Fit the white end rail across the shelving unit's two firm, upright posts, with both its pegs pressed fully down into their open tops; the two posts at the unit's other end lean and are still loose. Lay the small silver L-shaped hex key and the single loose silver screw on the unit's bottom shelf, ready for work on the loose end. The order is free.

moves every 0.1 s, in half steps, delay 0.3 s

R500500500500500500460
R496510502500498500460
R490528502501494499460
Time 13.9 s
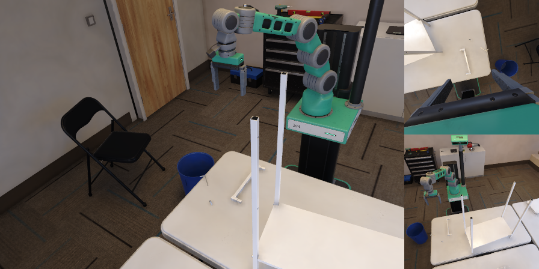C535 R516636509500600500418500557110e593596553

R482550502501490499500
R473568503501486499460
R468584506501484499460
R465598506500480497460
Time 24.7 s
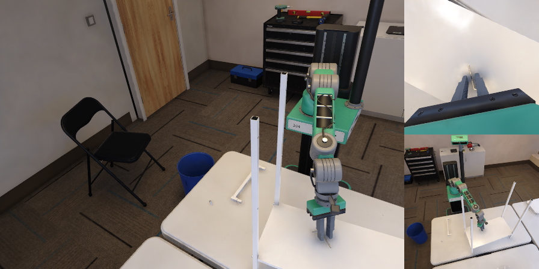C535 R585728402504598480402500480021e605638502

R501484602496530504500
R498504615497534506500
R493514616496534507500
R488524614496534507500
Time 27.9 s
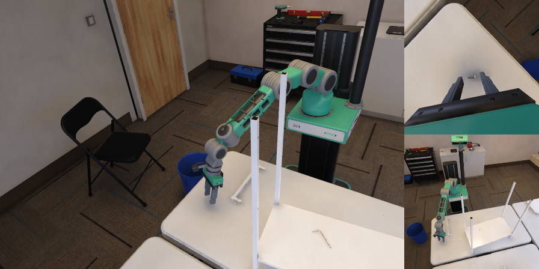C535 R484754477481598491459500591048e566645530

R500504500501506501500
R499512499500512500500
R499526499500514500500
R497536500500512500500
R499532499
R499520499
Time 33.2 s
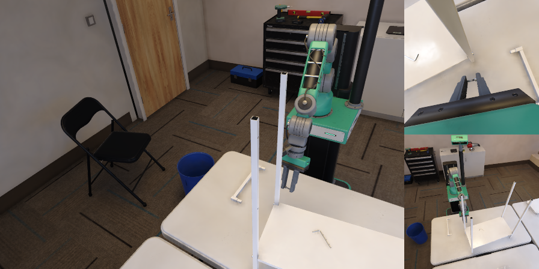C535 R567725455483595476424503565025e610601538

R558478404504484498500
R552480399504482498500
R550484399506482497500
R545486398506482497500
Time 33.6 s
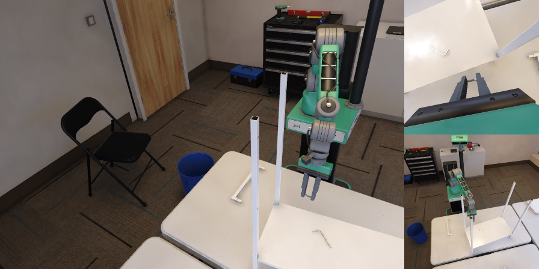C535 R582720438484596477418500557025e614604530

R542490395503482497500
R540502395503482497500
R538514399503482497500
R529536421501486499500
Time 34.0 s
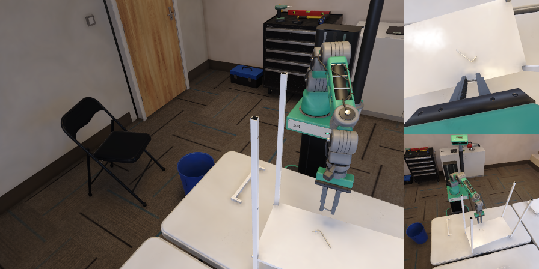C535 R592716417489597480411499546025e616613517

R519554447499490499500
R509556476497496500500
R501546490
R499532499
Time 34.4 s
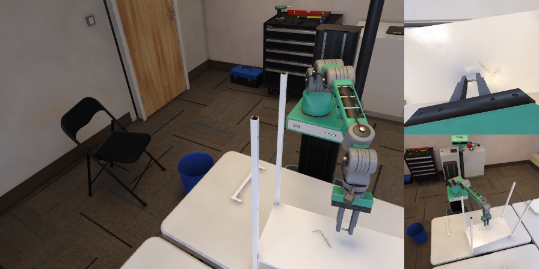C535 R599721400493598482407500536025e617631503

R499520501500500500516
hold
hold
hold
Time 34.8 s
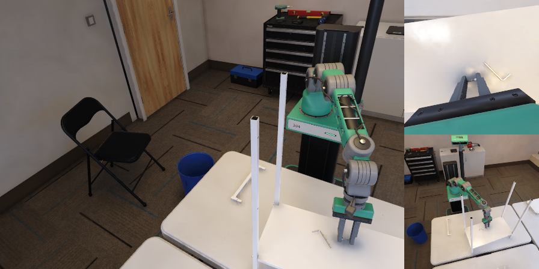C535 R600729397493598481406500535025e617638500

hold
hold
hold
hold
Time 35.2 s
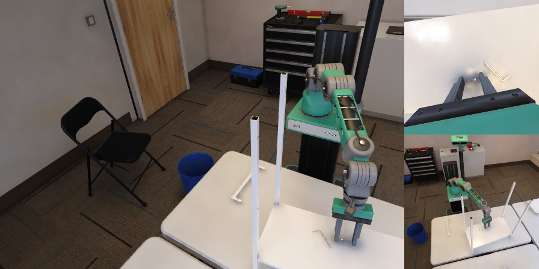C535 R600730397493598481406500535041e617639499

R500480500
R499460504500500500508
R490444523496502502500
R481446550494504503500
R471462579493504505500
R465484601492506506500
R461504611489506506500
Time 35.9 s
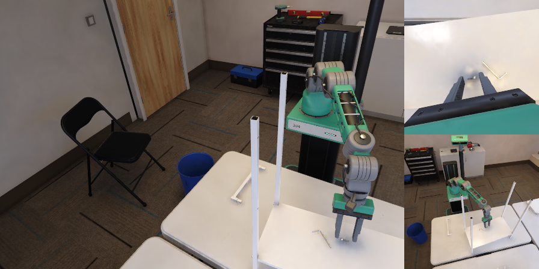C535 R599724399492598480406500535041e617633502

R459510612486506506500
R456518609486504506500
R451524607485504508500
R445528601485504508500
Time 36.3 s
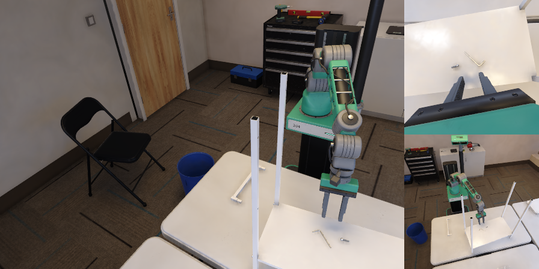C535 R592719417488596473408499539041e617613517

R442530596485504505500
R434532592486504503500
R430534588486502503500
R427536588485502505500
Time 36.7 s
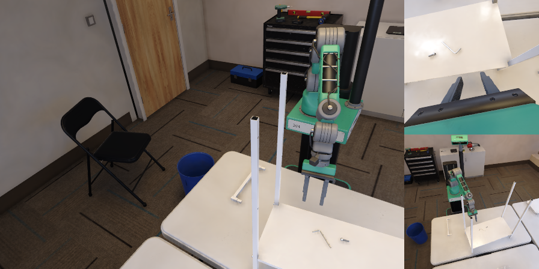C535 R582723438483591463409499541049e615603533

R426538587485504505500
R426538587485506508500
R427536585485506508500
R427536585485506508500
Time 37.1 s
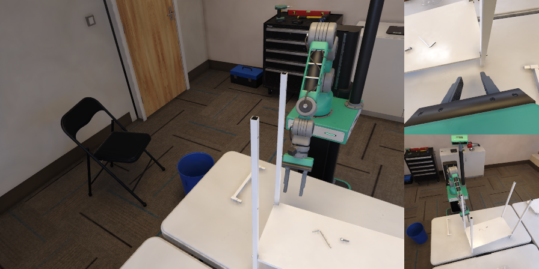C535 R568730456480586454410502543049e611601543

R424536585485508508500
R426538587485508511500
R426536587485510511500
R429534586486512512500
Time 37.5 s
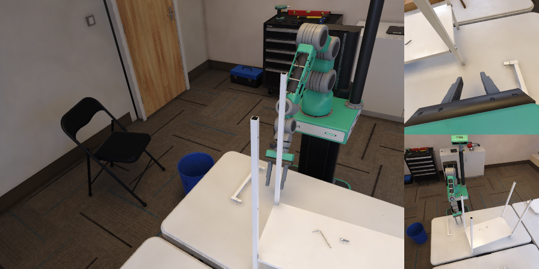C535 R553737474474580445411503546049e602604548

R432532579486512512500
R445528569488510510500
R456522557492508509500
R469514539495506506500
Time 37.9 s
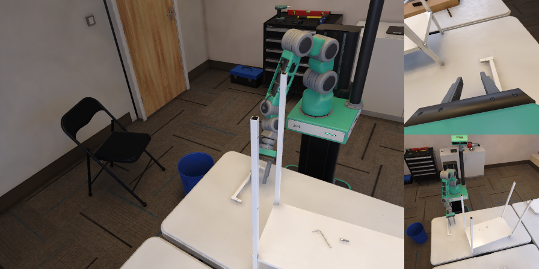C535 R538745491465572440414502551049e589611554

R481508523496504504500
R489504512
R496502504499502501500
hold
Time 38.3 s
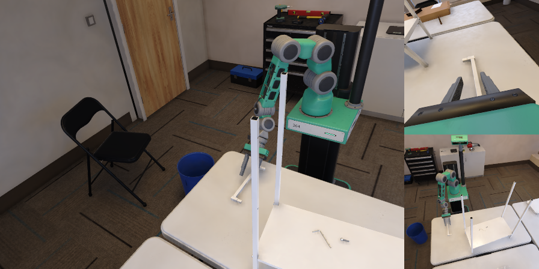C535 R529749502458566437417500556049e581619562

hold
hold
R501514499
R501530499
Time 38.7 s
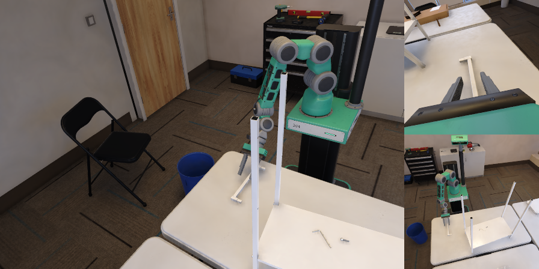C535 R527750504456564437418500557049e579620563

R500540500
R500538500
R501530501
R501520501
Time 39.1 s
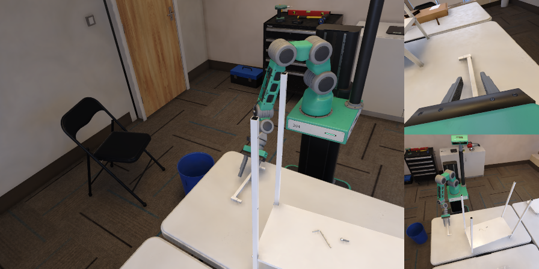C535 R527754504456564437418500557049e578623562

hold
R500502500
Re481494494
R500500500500500500460
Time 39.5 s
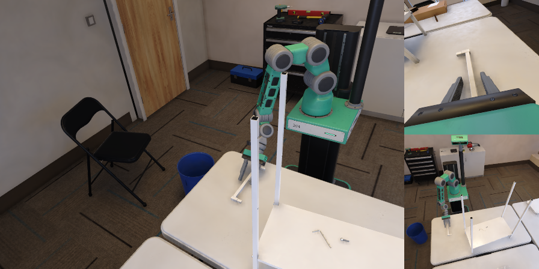C535 R527759504456564437418500557049e574628562

R500500500500500500460
R500500500500500500460
R500500500500500500460
R500500500500500500462
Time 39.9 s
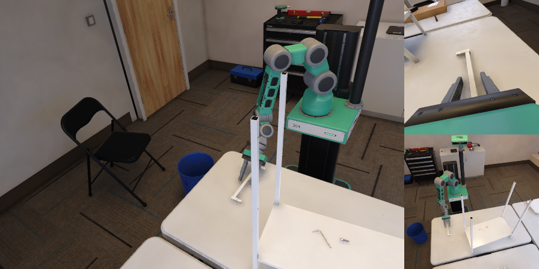C535 R527759504456564437418500557049e573628562

R500500500
hold
hold
hold
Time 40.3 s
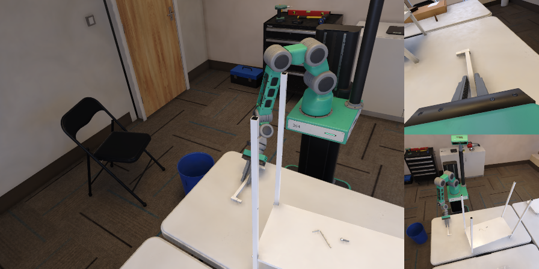C535 R527759504456564437418500557016e573628562

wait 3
R500480500
R500460500
R499440499
R500438500
R500446500
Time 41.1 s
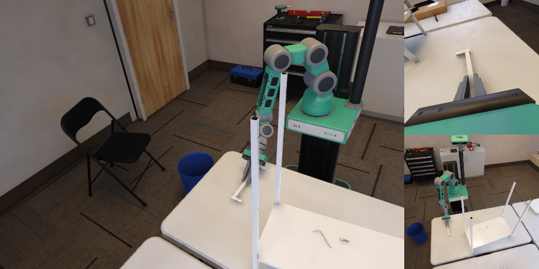C535 R528758504456564437418500557014e574627562

R500462500
R501482499
R499492499
hold
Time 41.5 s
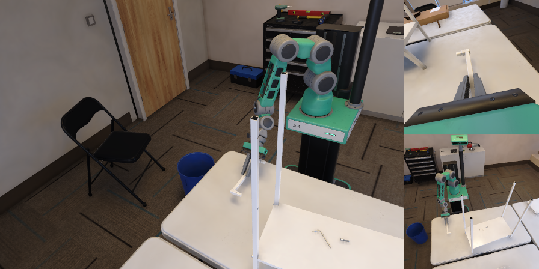C535 R527747504456564437418500557014e581617563

hold
hold
R497474492503498506500
R495446482507494510500
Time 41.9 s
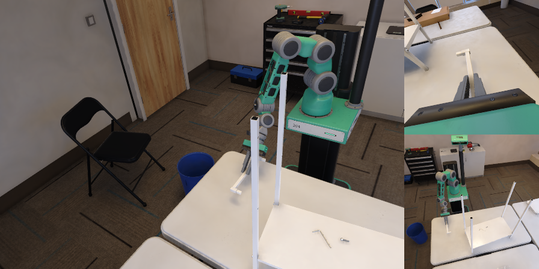C535 R527744504456564437418500557014e582615563

R493418472511490515500
R493406469512490516500
R490392466513490518500
R491386462514490521500
R491386462514490521500
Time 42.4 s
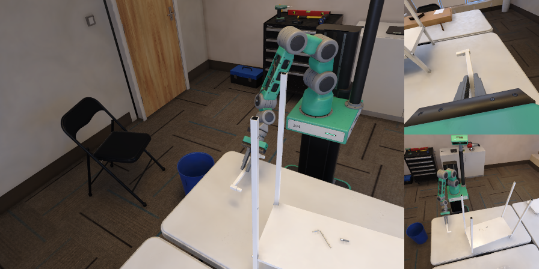C535 R527735501455564438416493554014e589608562

R493386463514492521500
R494386465514492521500
R496384463512492522500
R494386465512494522500
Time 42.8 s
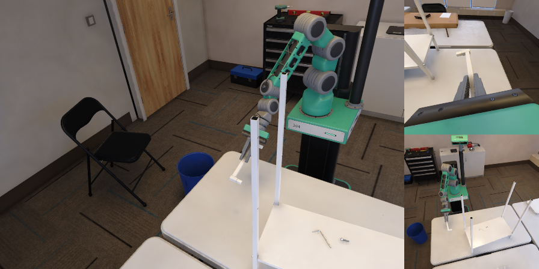C535 R525713494450563441415476547014e607597563

R494384465512494522500
R497386465514494521500
R499386466514496521500
R500384465512496522500
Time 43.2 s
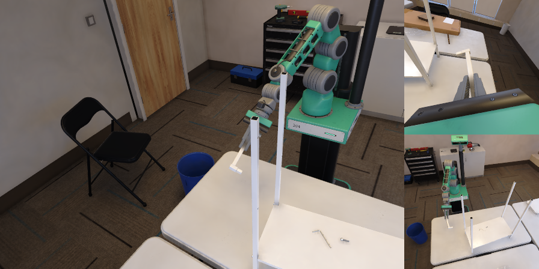C535 R524690487443560444418460540014e622592569

R500382465512496522500
R500386465511496521500
R500386465511498521500
R503386464512498522500
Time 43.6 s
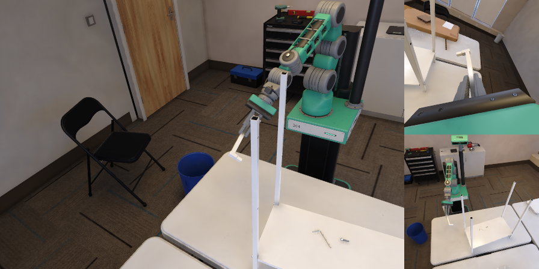C535 R524667480437556447423444532014e629590574

R504384466511498524500
R506384464509496522500
R507386466509496522500
R506384464509498522500
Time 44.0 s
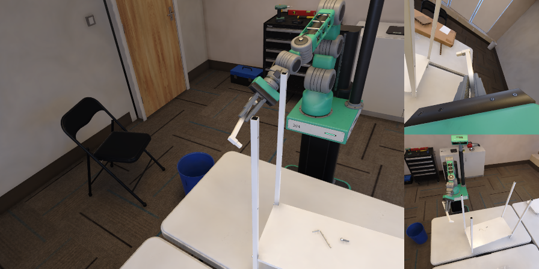C535 R524644473430551450432431526014e630589576

R507384463509498522500
R508386461508498521500
R511386458509498522500
R514388456509500522500
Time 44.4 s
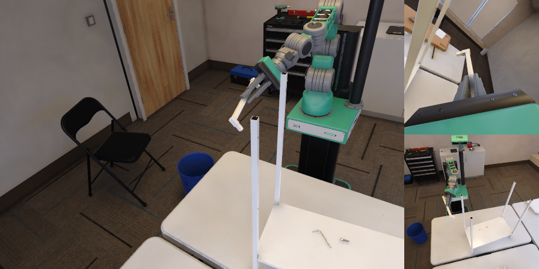C535 R526620466424543452443420519014e628588575

R516390453508500524500
R520394445507500525500
R522400438507500525500
R528414422508500527500
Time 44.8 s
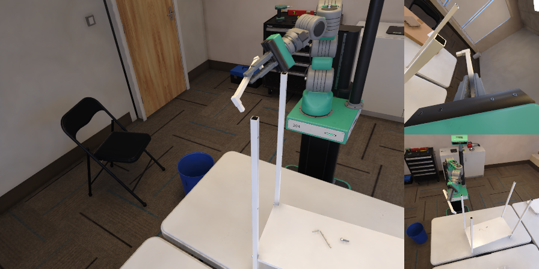C535 R528597458419535453455412512014e625587567

R533432411510502528500
R535454399508504529500
R531474393507504531500
R515498395506506532500
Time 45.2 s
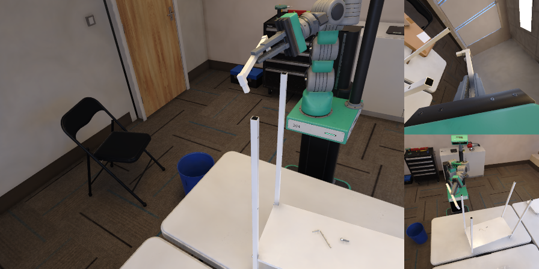C535 R532577445414524455470405507014e622589552

R499512407505506529500
R491526430502506521500
R490532455501504514500
R494526480
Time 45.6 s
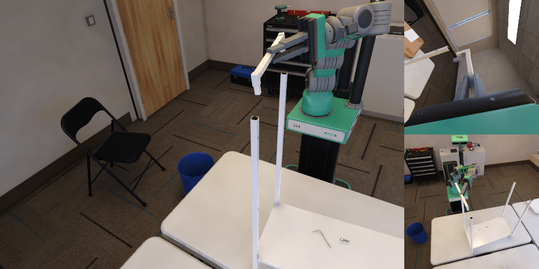C535 R539571425409509459489401502014e623601526

R496520496
R499512501
hold
R500500500
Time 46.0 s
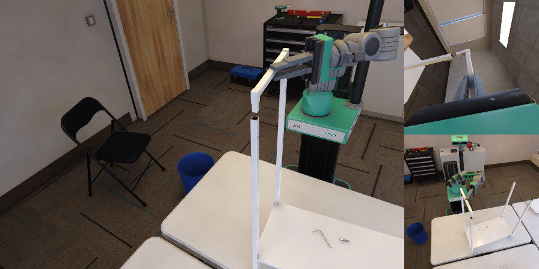C535 R538577415408500462500400500014e623610515

hold
hold
hold
hold
R500504500500502500500
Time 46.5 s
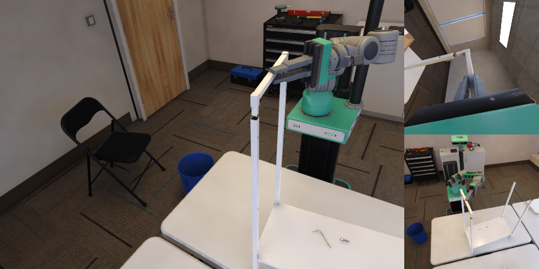C535 R537579415408500461500400500014e623609516

R500510500
R500514500
R500512503501500501500
R500512503
R500514500
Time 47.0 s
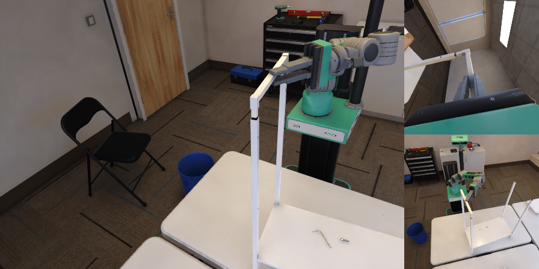C535 R537580415407500462500400500014e623610516

hold
hold
hold
hold
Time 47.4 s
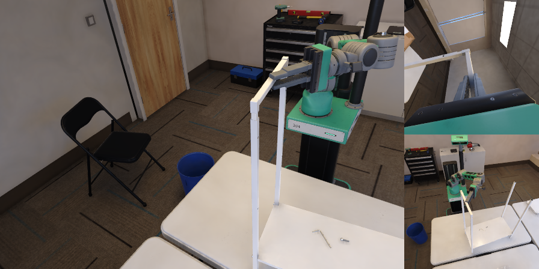C535 R537583415407500462500400500014e623608518

R500510500
R500518500
R500520500
R499514501
R500512500
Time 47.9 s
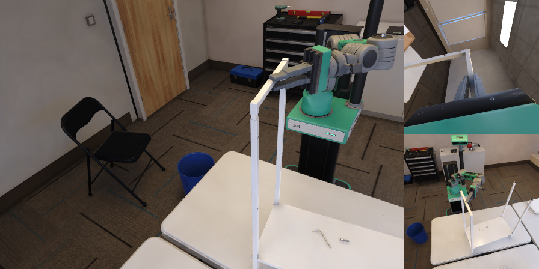C535 R537584415407500462500400500014e623608518

R500508500
R500508500
hold
hold
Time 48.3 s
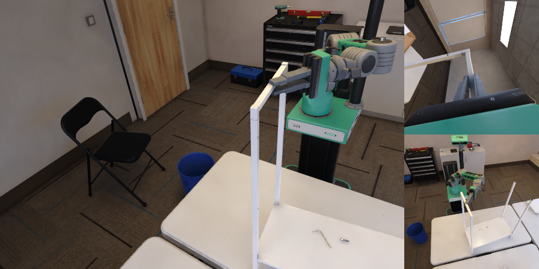C535 R537587415407500462500400500014e623607519

R500502500
R500498500
R500496500
hold
hold
R500498500
R500500500500500500531
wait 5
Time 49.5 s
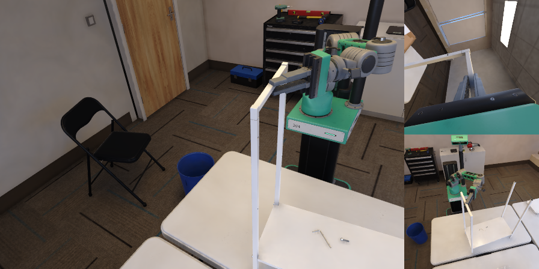C535 R537587415407500462500400500014e623607519

hold
hold
R503500500501500499540
R517500499501500499540
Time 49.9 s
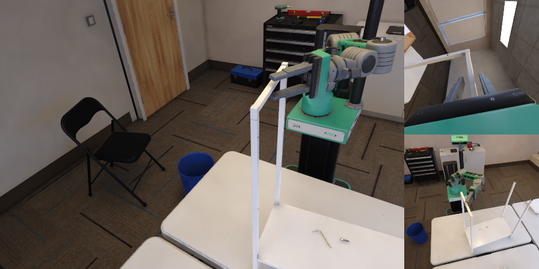C535 R537587415408500462500400500045e623607519

R534500499500500500540
R554500498499500501540
R566500496500500500540
R575500495500502500540
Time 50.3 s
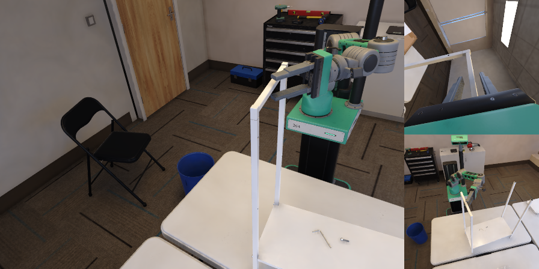C535 R539587415408501462499400499045e624607519

R578500495500502500540
R569502496500500500540
R554500498500500500533
R527498500
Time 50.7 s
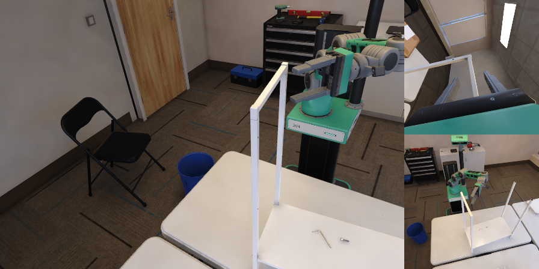C535 R553587414407500462500400500073e629607519

R510500498
hold
hold
hold
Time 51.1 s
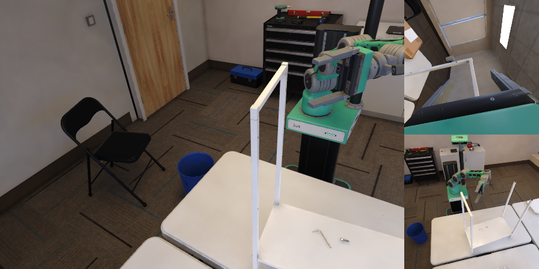C535 R562587414408500462500400500109e634609517

hold
hold
hold
hold
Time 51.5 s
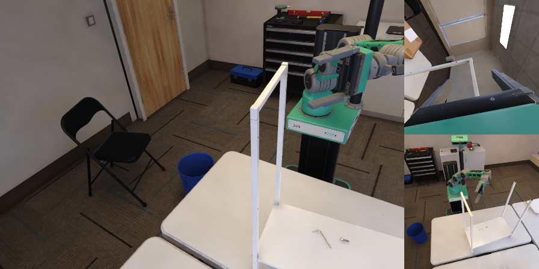C535 R562587414407500462500400500110e634609517

hold
hold
hold
hold
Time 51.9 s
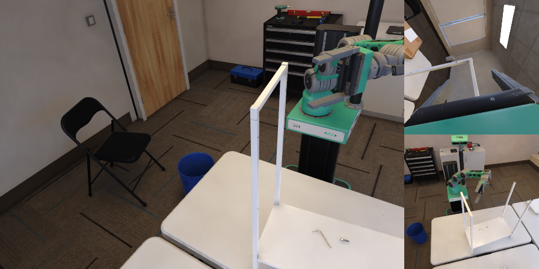C535 R562587414407500462500400500110e634609517

done
